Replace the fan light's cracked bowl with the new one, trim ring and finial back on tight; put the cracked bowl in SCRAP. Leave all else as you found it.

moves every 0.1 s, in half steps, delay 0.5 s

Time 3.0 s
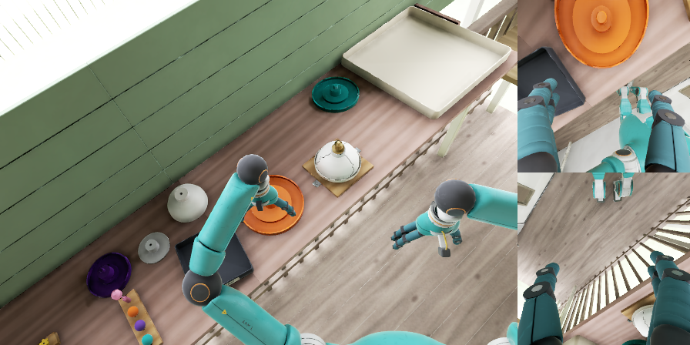C557 R578727333501600500400501505126t500425646i512574647m488574647e645692312 L474726360500600500600500496126t500575645i512426647m488426647e439702305

hold
R499494498e499506511 L499494498
R499480498e496510527 L499480498e501482496
R501464497502500499500e494504532 L501462497502500499500e502466493
R501452496e490492527 L501450496e503456495
R501442496502500499500e486482520 L501440496502500499500e505452496
R499446496e487476511 L499444498e507452496
R499454498e491472503 L499452498e506452494
R500456500500500500500e494466494 L499456498501500502500e504454492
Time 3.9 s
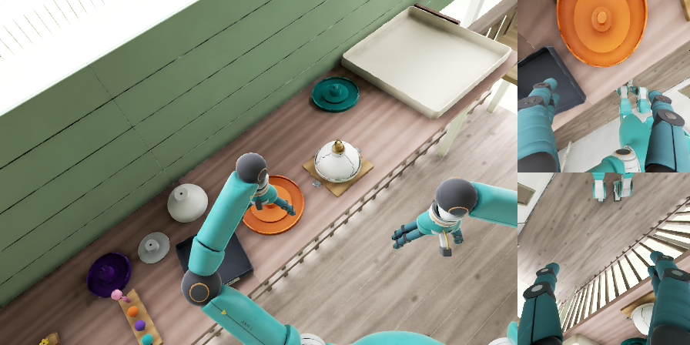C557 R578723332501600500400501505126t500425646i512574647m488574647e645693315 L474723360500600500600500496126t500575645i512426647m488426647e439701304

R499456498e495458485 L501456497e506454492
R500462500e498460482 L502462499e506462494
R501468502e496464482 L499468504e508466497
R500478506498500501500e499466477 L501480508497500499500e509468495
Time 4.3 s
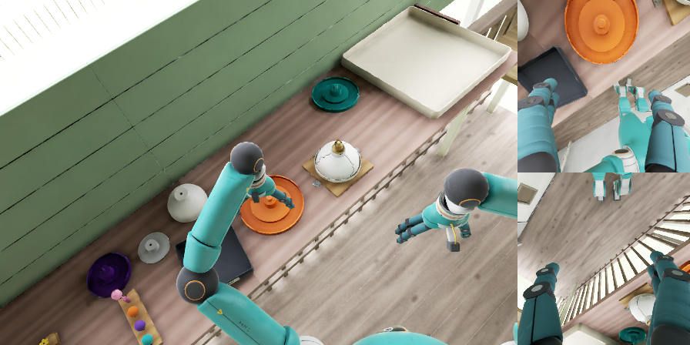C557 R578711331501600501400501505126t500425646i512574647m488574647e642689319 L474710359501600501600499496126t500575645i512426647m488426647e440690303

R499494511496500501500e501480483 L501498510496500499500e509478497
R501508510 L501512510e506496506
R501510508 L500512506
hold
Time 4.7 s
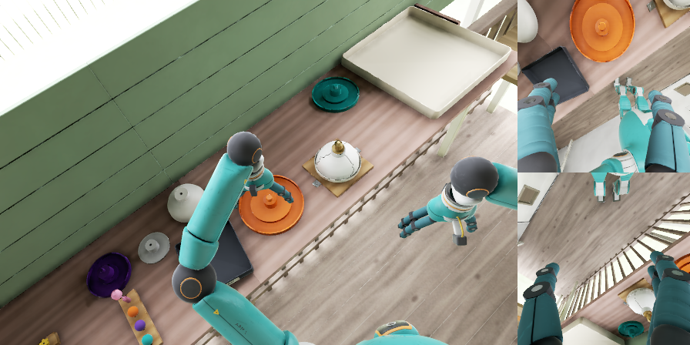C557 R578702331501600501400500505126t500425646i512574647m488574647e641681316 L474701358500600502600500496126t500575645i512426647m488426647e442680302

R499492496502500499500
R500494494
hold
hold
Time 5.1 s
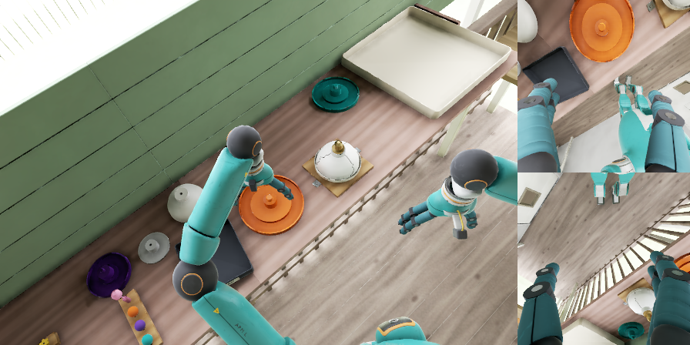C557 R578701333500600499400500505126t500425646i512574647m488574647e641676313 L474701360500600499600500496126t500575645i512426647m488426647e444676302

hold
hold
hold
hold
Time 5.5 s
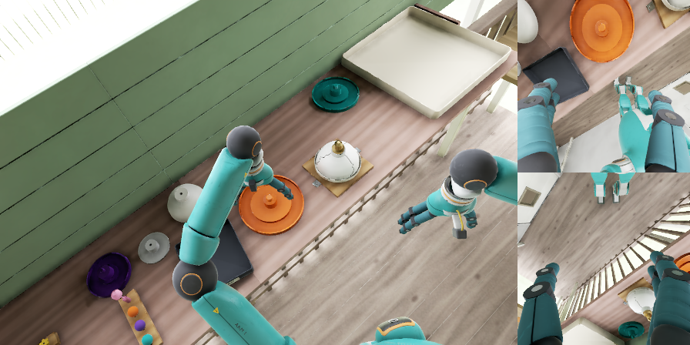C557 R578701332500600500400500505126t500425646i512574647m488574647e641677313 L474700360500600500600500496126t500575645i512426647m488426647e444676302

R515504508t500508500i500492500m500492500e514496491 L516500499t500492500i500509500m500509500e506490500
R533510516t500512500i500488500m500488500e531492479 L535504499t500488500i500512500m500512500e513482500
R556516523t500511500i500489500m500489500e545488466 L563506498500498500500t500489500i500511500m500511500e525476500
R574520532t500509499i500490499m500490499e555486456 L582508498500496500500t500491500i500511500m500511500e535472509
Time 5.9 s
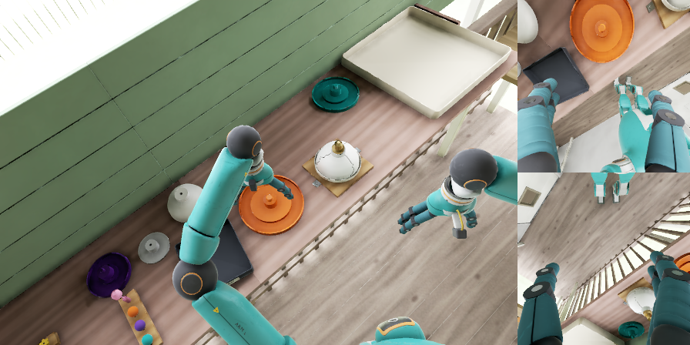C557 R578701333500600500400500505126t500425646i512574647m488574647e641677313 L474700360500600500600500496126t500575645i512426647m488426647e444676302

R585524539t500507500i500489500m500489500e557488451 L595512500t500493500i500511500m500511500
R590524541t500506500i500489500m500489500e550490454 L599512498500496500500t500494500i500511500m500511500
R590524541t500506500i500488500m500488500e545506466 L599512498t500494500i500511500m500511500
R589524539502500499500t500507500i500489500m500489500e542522480 L599512498499496498500t500494500i500511500m500511500
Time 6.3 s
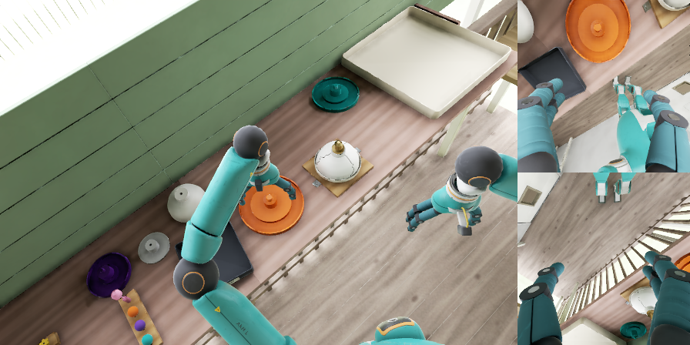C557 R583702335500600499400500505113t500434646i512564647m488564647e644676311 L479701360500600500600500496113t500566646i512436647m488436647e445674302

R590528541t500507500i500489500m500489500e538530487 L599516498t500493500i500511500m500511500
R588526542t500508500i500490500m500490500e533524485 L599512498500496500500t500492500i500511500m500511500
R582522538t500508500i500495500m500495500 L599508498502496499500t500491500i500512500m500512500
R576522531t500509500i500496500m500496500 L601512498t500491500i500512500m500512500
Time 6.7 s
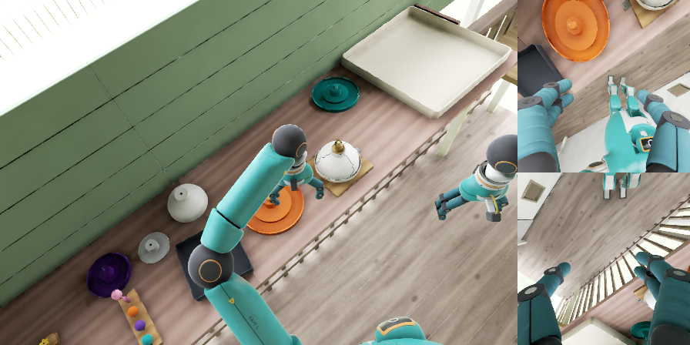C557 R601708343500600499400500505091t500443646i512551647m488551647e656673302 L500703360500600500600500499091t500557646i512449647m488449647e454670306

R557516525t500509500 L599514498500498500500t500491500i500505500m500505500
R535510518t500501500i500496500m500496500 L599514498500496500500t500491500i500505500m500505500
R518504509t500511498i500489498m500489498 L599512498501496497500t500489500
Rt500504499i500497499m500497499 L597512499501496497500t500497499i500504499m500504499
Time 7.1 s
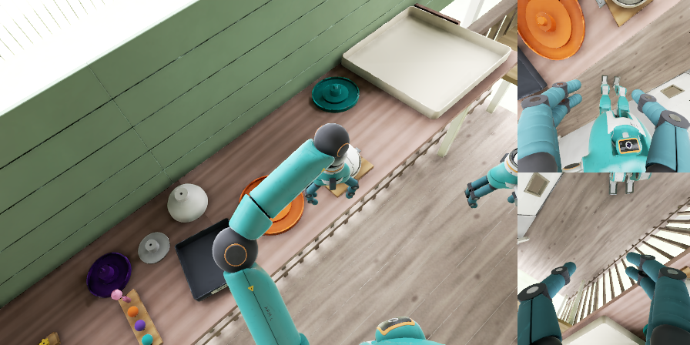C557 R621713353500600499400500505070t500452646i512539647m488539647e664678298 L522706360500600499600500502070t500549646i512461647m488461647e466667312

Rt500514498i500493499m500493499 L592512498t500487497i500512497m500512497e585504507
Rt500498501i500506501m500506501 L583512497500498500500t500497499i500502499m500502499e580502498
L561508498t500487497i500507498m500507498e561504498
Rt500494501 L540504499502498499500t500501501i500495501m500495501e538506500
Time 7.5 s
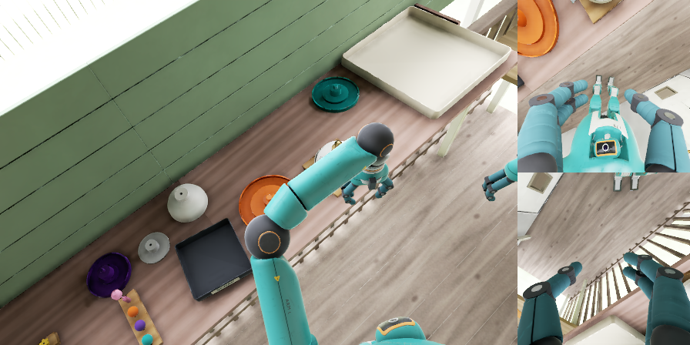C557 R632717357500600499400500505059t500459646i512535647m488535647e667682297 L544709360500600499600500504051t500538646i512470647m488470647e483667318

L517504501
Ri500501500m500501500 L504500501
Li500497501m500497501
hold
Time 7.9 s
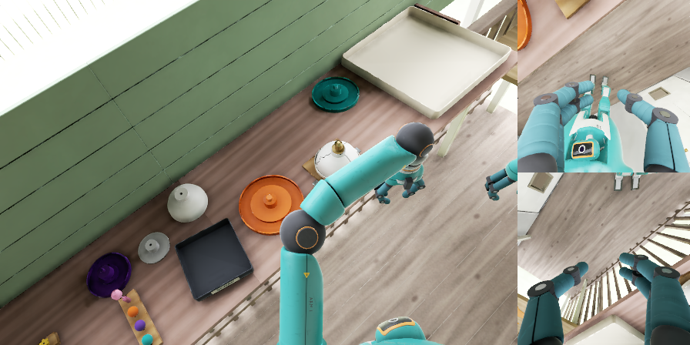C557 R632717358500600500400500505044t500469645i512530646m488530646e667682297 L561712360500600499600500506034t500528644i512477645m488477645e501668320

hold
B507499504
B518497512
B531495521
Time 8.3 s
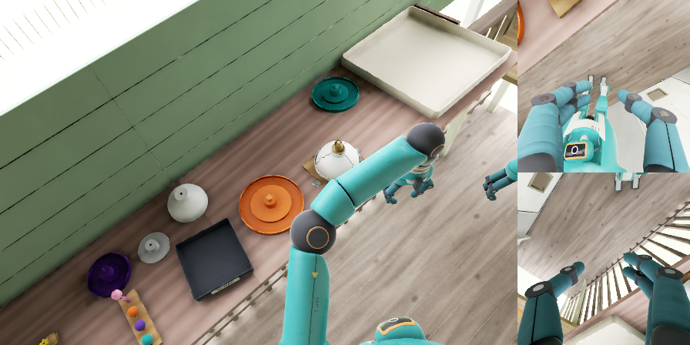C557 R632717358500600500400500505056t500463646i512536647m488536647e667682297 L567712360500600500600500507039t500529645i512473646m488473646e506669319

B542494528
B551493534
B558492538
B561491540
B562491541
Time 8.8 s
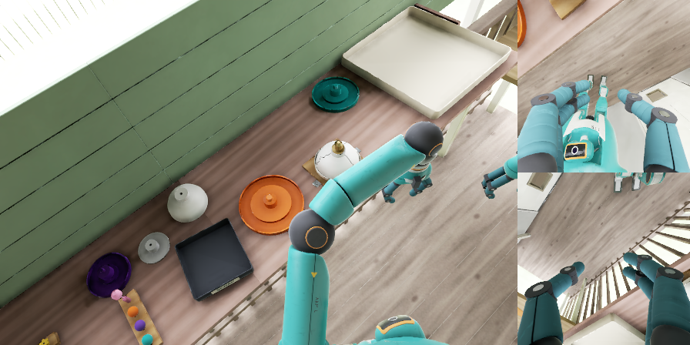C557 R631716361500600500400500503056t500463646i512536647m488536647e667682302 L565712362500600501600500509040t500529645i512472647m488472647e506669322

B560492540
B555493537
B547494532
L500496494500500500500 B538494526
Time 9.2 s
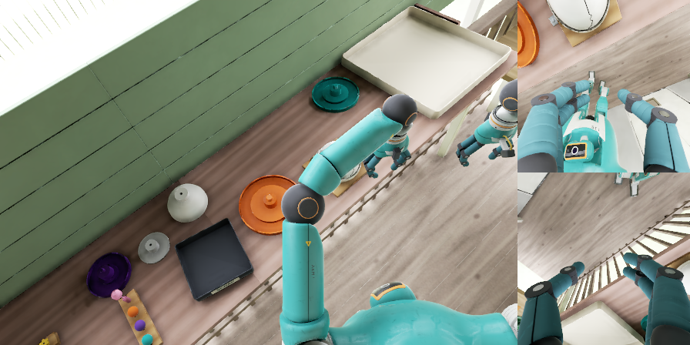C557 R622717390500600500400500493056t500463646i512536647m488536647e665682334 L557712385500600500598500519040t500529645i512472647m488472647e502669338

L502496493 B527496518
B514498509
hold
hold
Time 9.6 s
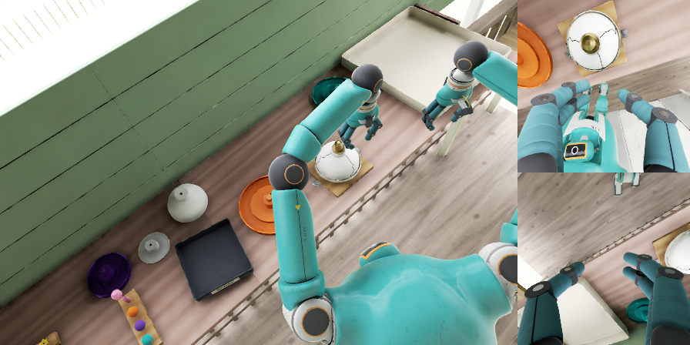C557 R608717424500600499402500481056t500463646i512536647m488536647e657682373 L544713412500600500595500530040t500529645i512472647m488472647e495669357

hold
hold
hold
L499502503
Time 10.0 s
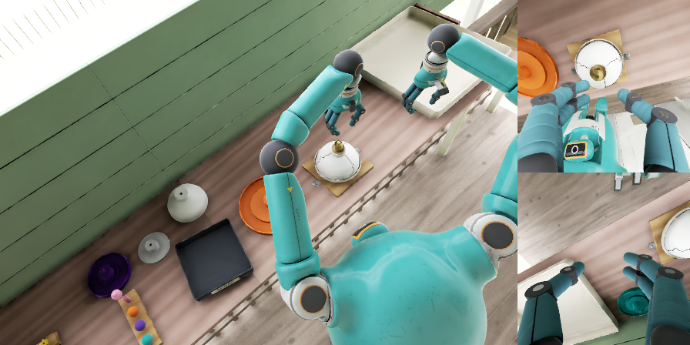C557 R600717440501600499403500476056t500463646i512536647m488536647e651682392 L537713424500600500593500536040t500529645i512472647m488472647e491669366

hold
hold
hold
hold
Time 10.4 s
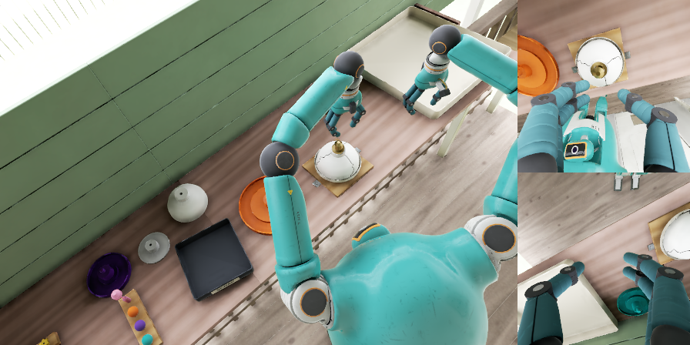C557 R600716438500600500403500476056t500463646i512536647m488536647e652682391 L537712422500600500593500536040t500529645i512472647m488472647e491669366

L498504501500516500500t500502500i500498500m500498500
L497506499500536500500
L497510499500562500500
L496514501500582500500
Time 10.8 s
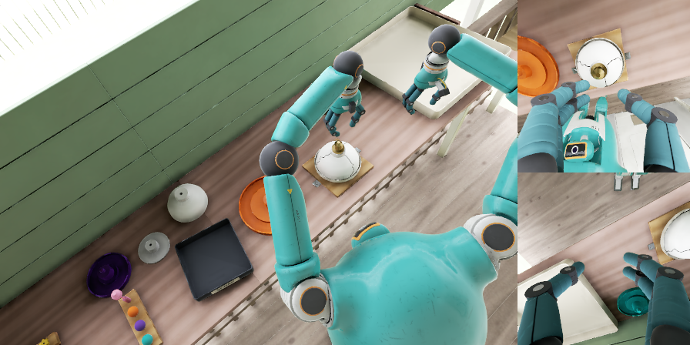C557 R600716439500600500403500476056t500463646i512536647m488536647e652682391 L537712422500600500593500536040t500529645i512472647m488472647e491669366

L494518502500592500500
L494518502500598500500
L496518499500602500500e486518509
L496518499500602500500e488516508
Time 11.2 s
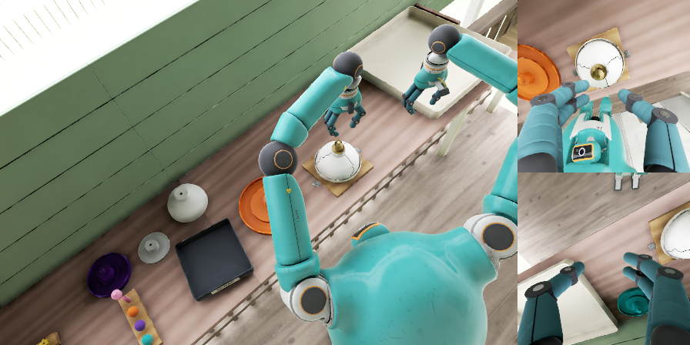C557 R600717439500600500403500476056t500463646i512536647m488536647e651682391 L537713423500600500597500523042t500530645i512471647m488471647e490670367

L496518501500602500500e488518508
L496518501500602500500e489522510
L494518500500602500500e486522509
L494516500500602500500e488520508
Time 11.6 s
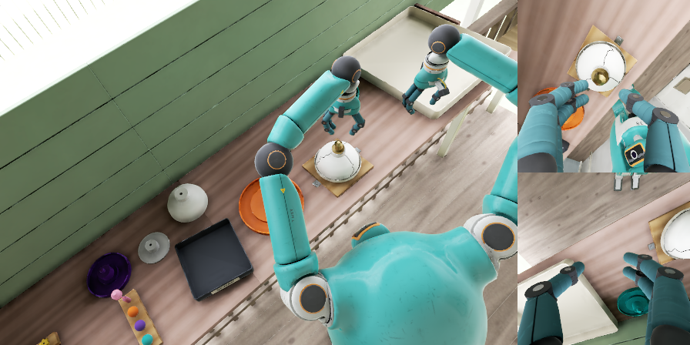C557 R600717439500600500403500476056t500463646i512536647m488536647e651682391 L535716423500600500591500458043t500531645i512470647m488470647e487674369

L496520499498602501500e490522508
L496520501500600500500
L496520501500588500500
L496524499500570500500
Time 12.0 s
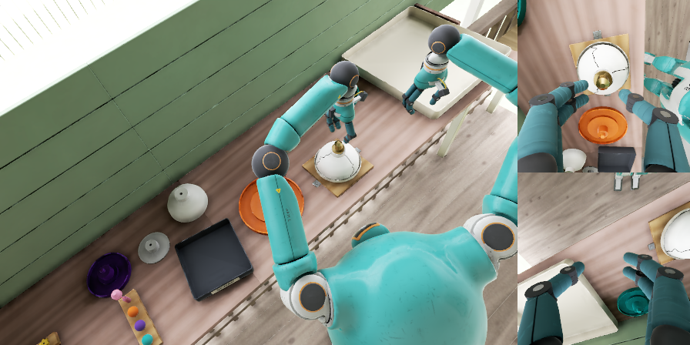C557 R600717439500600500403500476056t500463646i512536647m488536647e652682391 L535721423500600500536500407043t500531645i512470647m488470647e484679371

L497528499500540500500
L500530500500514500500
L500520500
hold
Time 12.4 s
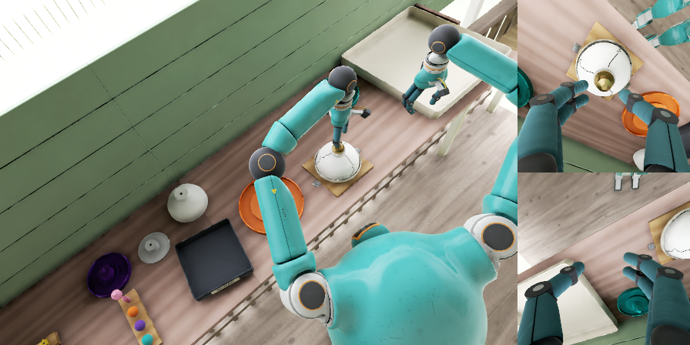C557 R600717439500600500403500476056t500463646i512536647m488536647e652682391 L534724423500600500461500408043t500531645i512470647m488470647e481683373

hold
hold
L500506500t500495500i500505500m500505500
L502510499
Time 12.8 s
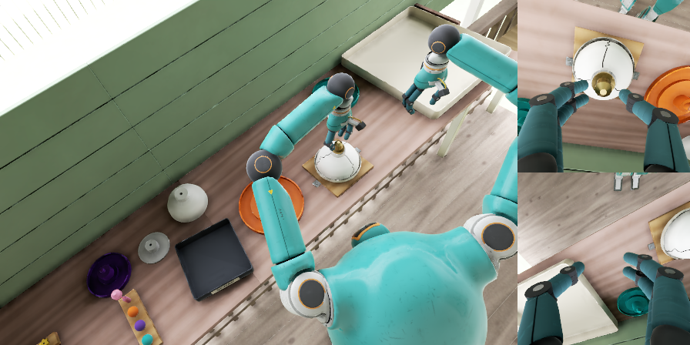C557 R600717439500600500403500476056t500463646i512536647m488536647e651682391 L533730423500600500433500426043t500531645i512470647m488470647e479687374

R500500500 L500512500i500505500m500505500
L500512500t500495500i500505500m500505500
L500508500500498500500i500505500m500505500
Lt500496500i500505500m500505500
L500498500500498500500t500496500i500505500m500505500
